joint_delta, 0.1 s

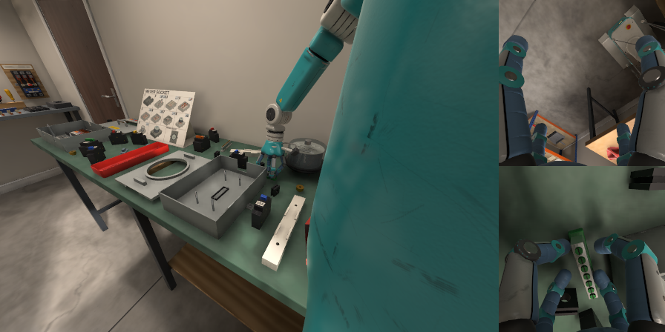R joints 61 83 -120 78 -43 34 124, 324 -586 25, 1 17 -99, 85 51 9, 38, tips 0 -25 123, 26 0 123, 0 27 123, -26 0 123. L joints 96 53 -64 83 -77 107 -37, 493 218 447, 0 0 -100, 0 -100 0, 126, tips 0 73 123, 73 0 123, 0 -73 123, -73 0 123. Torso joints 596. Base. Head -60 30. Camera 121 -78 365, 43 -75 -50, -87 -50 0

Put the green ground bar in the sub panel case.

R500500500500500500500491t500505500i495500500m500495500r505500500 E500500
